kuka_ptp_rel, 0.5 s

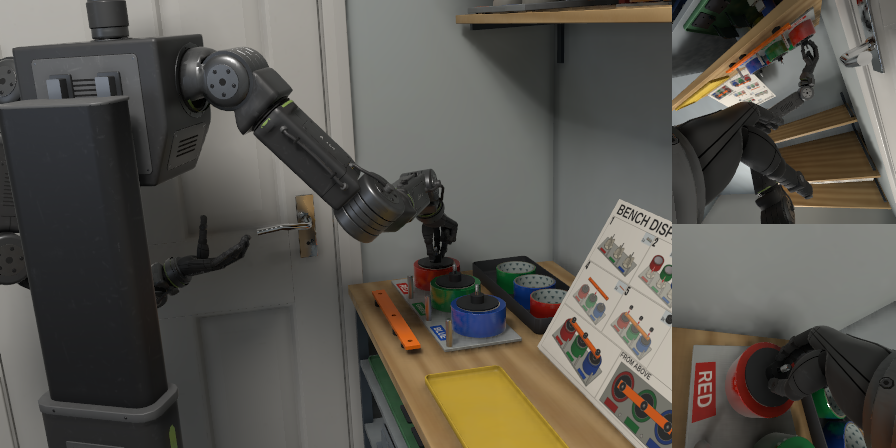R joints 1 42 0 86 32 -52 16, 489 -462 82, 0 0 -100, 96 -26 0, 22, tips 13 22 104, 20 58 105, 6 57 105, -9 36 47, -18 35 43. L joints -21 10 -36 91 137 -60 57, 252 -72 204, 28 -39 88, -1 91 41, 81, tips 13 10 103, 18 -89 104, 3 -90 105, -11 -90 102, -24 -88 86. Torso joints 920. Base. Camera -1088 -735 607, 92 29 -27, 28 -96 -7

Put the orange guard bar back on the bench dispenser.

R: PTP_REL {A1 -7.09, A2 2.86, A3 6.63, A4 14.38, A5 -1.48, A6 -9.53, A7 8.50}
R: GRIP(38.5)
R: SET_thumb({thumb_x -0.3, thumb_y -9.3, thumb_z 0.3})
R: SET_index({index_x 0.1, index_y 7.3, index_z 0.1})
R: SET_middle({middle_x -0.3, middle_y 7.8, middle_z 0.2})
R: SET_ring({ring_x 0.2, ring_y -1.4, ring_z 4.8})
R: SET_little({little_x -0.3, little_y -1.7, little_z 4.5})
